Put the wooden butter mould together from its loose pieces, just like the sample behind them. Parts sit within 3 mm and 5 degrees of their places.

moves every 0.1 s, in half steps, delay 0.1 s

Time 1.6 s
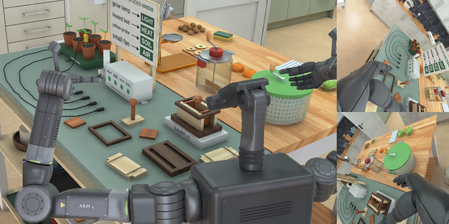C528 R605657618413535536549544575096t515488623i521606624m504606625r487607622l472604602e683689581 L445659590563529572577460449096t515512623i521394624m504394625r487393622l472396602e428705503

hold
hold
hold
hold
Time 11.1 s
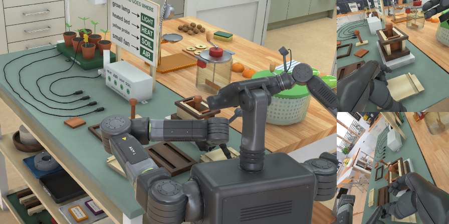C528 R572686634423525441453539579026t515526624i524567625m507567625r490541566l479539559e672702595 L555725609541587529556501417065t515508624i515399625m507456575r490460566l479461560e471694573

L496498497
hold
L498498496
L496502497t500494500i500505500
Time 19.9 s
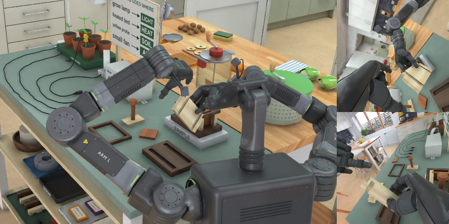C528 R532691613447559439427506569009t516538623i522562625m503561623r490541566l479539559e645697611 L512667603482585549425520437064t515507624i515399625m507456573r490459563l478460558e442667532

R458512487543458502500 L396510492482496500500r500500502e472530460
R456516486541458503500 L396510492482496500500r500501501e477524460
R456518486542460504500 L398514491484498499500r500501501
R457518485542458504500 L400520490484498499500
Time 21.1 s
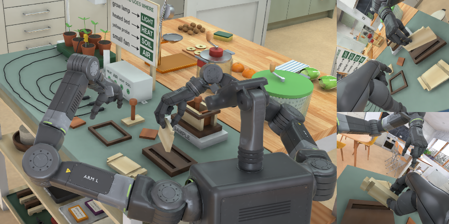C528 R510704608478595479408473472009t516538623i522562625m503561623r490541566l479539559e610700617 L460688598484597519429502430064t515507624i515399625m507456574r490460566l478461559e430685515

R488526494525464510500
R493532494519474507500
R497530495509486505500
R501522497503494501500e500508500
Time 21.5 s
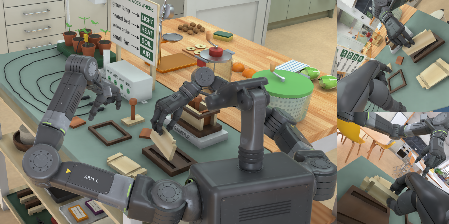C528 R507710607476596490421474445009t516538623i522562625m503561623r490541566l479539559e604704616 L460688598484597518429501430064t515507624i515399625m507456574r490460566l478461559e430685515

R502510499
hold
R504498498
R504498498
hold
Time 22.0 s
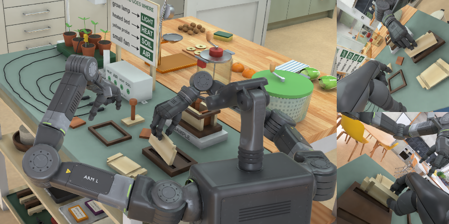C528 R507713607476597490422475442009t516538623i522562625m503561623r490541566l479539559e604705616 L460688598484597518429501430064t515507624i515399625m507456574r490460566l478461559e430685515

hold
L504498500
R504496498 L506498499
R506496499 L506498499
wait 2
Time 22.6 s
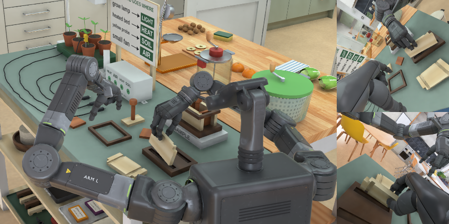C528 R507713607476596490422475442009t516538623i522562625m503561623r490541566l479539559e605705616 L460688599484597518429501430064t515507624i515399625m507456574r490460566l478461559e430685515

hold
R502502499498494501500
R503508501494488501500
R503512501492486502500
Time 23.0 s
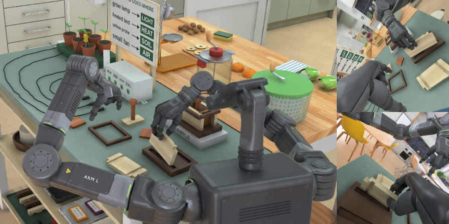C528 R507713607476596489423474441009t516538623i522562625m503561623r490541566l479539559e604705616 L460688599484597518429501430064t515507624i515399625m507456574r490460566l478461559e430685515

R503514501494488501500
R506510499
R507506497501498497500
R508500494505500496500
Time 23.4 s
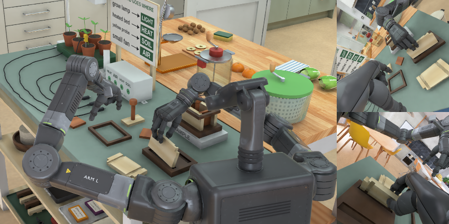C528 R507717607476596483428471437009t516538623i522562625m503561623r490541566l479539559e602708615 L460689599484597518429501430064t515507624i515399625m507456574r490460566l478461559e430685515

R506498493506500493500
R498496492509500487500
R490496489513500481500
R488498488514500478500
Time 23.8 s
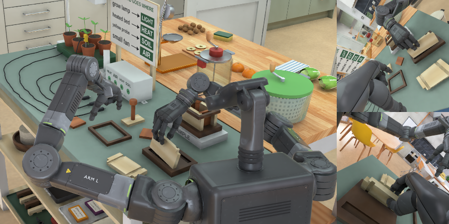C528 R508717606482597487427478436009t517538623i522562625m504561623r490541566l479539559e601706615 L460688599484597518429501430064t515507624i515399625m507456574r490460566l478461559e430685515

R488500488512500479500
R488506494506500480500
R488508499499500485500
R494510501498500490500
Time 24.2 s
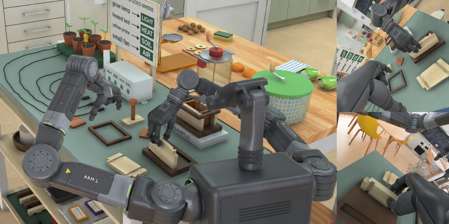C528 R505718605499600495425495434009t517538623i522562625m504561623r490541566l479539559e592699613 L460688598484597518429501430064t515507624i515399625m507456574r490460566l478461559e430685515

R498506501
hold
hold
hold
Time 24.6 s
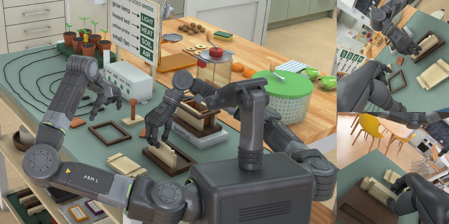C528 R504720605502600494425497434009t517538623i522562625m504561623r490541566l479539559e590699613 L460688599484597518429501430064t515507624i515399625m507456574r490460566l478461559e430685515

hold
R502498499498500501500t501508498i500496499m500497499 L509502496t500501500
Rt499500500i500499500m500499500 L516506492
R502494499t500499500i500501500m500501500 L526516485e498504486
R504486498t500499500i500502500m500502500 L532524483e495508480
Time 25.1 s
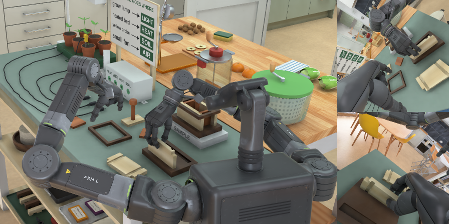C528 R504719605501600493425496434010t517537623i522563625m503561623r490541566l479539559e590699613 L462689598484597518429501430065t515508624i515399625m507456574r490460566l478461559e430685515

R505468497503502501500t500499500i500502500m500502500 L533532482e495512480
R510452498504502505500t500498500i500503500m500503500 L533540482e495514480
R522436494511508508500t499490500i500507500m501508501 L533544482
R534426493518514514500t499489500i501506500m502507501e552460511 L533542482
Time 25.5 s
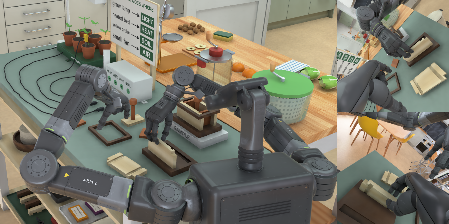C528 R505713605499600495424496435017t516534624i522566625m503565624r490541566l479539559e593694613 L468697594483597518429501430065t515508624i515399625m507456574r490460566l478461559e429688510

R550418489526522523500m502504501e582456514 L533542482
R564418485533526527500t499495501 L533544482
R574420483533526528500m501501501 L532544483
R576424482533528528500 L530546484
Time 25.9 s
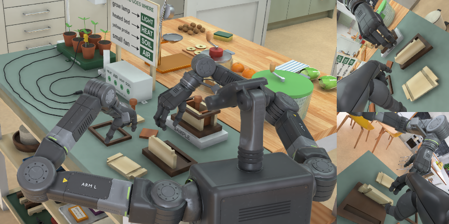C528 R515697604485598516415496447033t515523624i523571625m506571625r490541566l479539559e611686615 L475707591484597518429501430065t515508624i515399625m507456574r490460566l478461559e428691506

R576426482534528530500 L524548486
R576430482535528528500 L523550487
R576434484534526526500 L517552490
R572444484532524525500 L514552491
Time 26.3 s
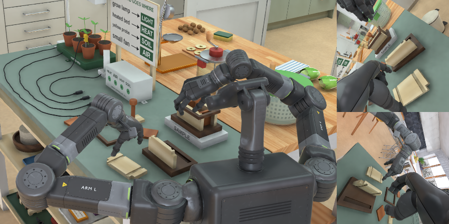C528 R528683602473588540409489461034t515522625i523571625m506572626r490541566l479539559e626680614 L479716589484597518429501430065t515508624i515399625m507456574r490460566l478461559e428694504

R558460488523518520500 L509542496
R540476492515512513500 L505528497
R522488496507506506500 L502514499
L502504499
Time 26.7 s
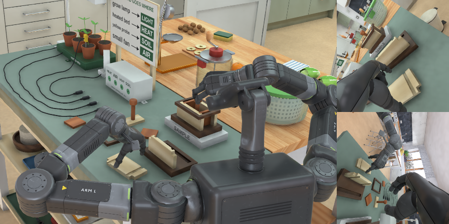C528 R540674600468574559406482472034t515522625i523571625m506572626r490541566l479539559e640677610 L481725587484597518429501430065t515508624i515399625m507456574r490460566l478461559e428696501

hold
R502498499500500500500
hold
L502502499t500495500i500506500
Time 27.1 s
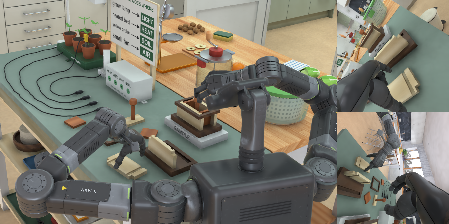C528 R540674600468574559406482472034t515522625i523571625m506572626r490541566l479539559e640677610 L480726588484597518429501430065t515508624i515399625m507456574r490460566l478461559e428697501

L501512497
L501524497t500496500i500505500
L501530497t500496500i500505500
L504526498t500496500i500505500
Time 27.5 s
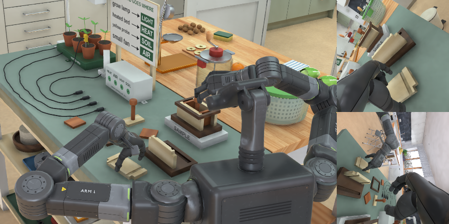C528 R540674600468574559406482472034t515522625i523571625m506572626r490541566l479539559e640677610 L480730588484597518429501430055t515502625i515407625m507456574r490460566l478461559e428698500

L502518499t500496500i500505500
L502508499500498500500t500496500i500505500
Lt500496500i500505500
Lt500496500i500505500
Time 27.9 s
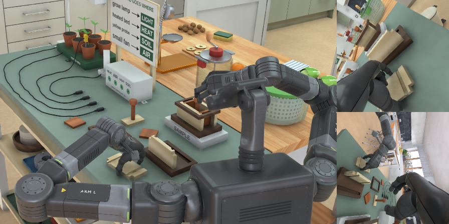C528 R540674600468574559406482472034t515522625i523571625m506572626r490541566l479539559e640677610 L480733588484597518429501429047t515497625i515413625m507456574r490460566l478461559e428698500

Lt500496500i499500500
Lt500499500i500502500
Lt500495500i501508500m500500499r500500499l501500499
Lt500490500i501513500m500500497r500500497l501500497
Lt500487500i501514499
Lt500486500m500500497r500500497l500500497
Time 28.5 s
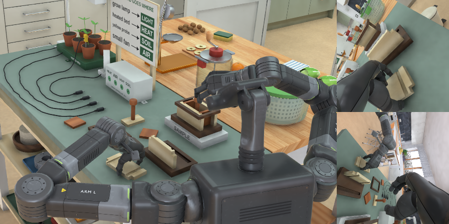C528 R540674600468574559406482472034t515522625i523571625m506572626r490541566l479539559e640677610 L480733588484597518429501429043t515495625i515417625m507456571r490460563l479460557e428698500

Li501513499m500500497r500500497
Lm500500497r500500497l500500498
Rt500504500i501499501m500497500 L504496498m500500497r500500497l501499498
R500494500i501497501m500496500 L504488498
R496488506t500502500i500499500m500499500 L504478498m500500497r500499497l500499498
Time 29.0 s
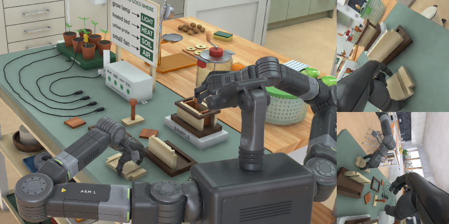C528 R540674600468574559406482472033t515523625i523571625m506571626r490541566l479539559e640677610 L480733588484597517429501429043t515495625i515417625m507456567r490460560l479460554e428698500

R493480512t500506499i499497499m500497499r500500499 L504466503496492495500
R488474517t500501500i500498500m500499500r500499500e489482501 L508456507489484490500e499482527
R485470520 L512452512481474483500t501485499m500499498r500499499l500499499e502474537
R483468521t500498500 L516452515476464478500
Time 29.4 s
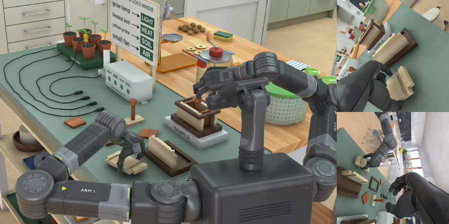C528 R538670603468574559406482472025t515528624i524568625m506567625r490540566l479539559e637674609 L481726588487599511435500424043t515495625i515417625m507456565r490459557l479459552e428695505

R483468521 L518456518473460475500
R483470521 L518458518472458473500t501487500r499499499l500500499
R481472516 L518458518472458473500
R477476507 L519460517472458473500
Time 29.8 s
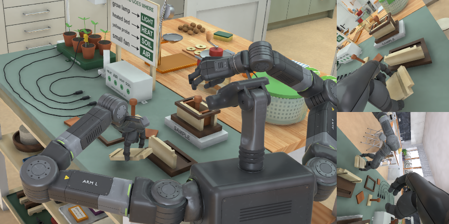C528 R534665607468574559406482472026t515527624i524567626m506568626r490540566l479539559e634672610 L484719591503600493455495411044t515494624i515417625m507455563r490458557l478458551e429692512

R473484495 L520462519472458473500
R470490488 L520464519472458473500
R466496481 L523464520472456473500
R466498479503502501500 L522466518472456473500e510476526
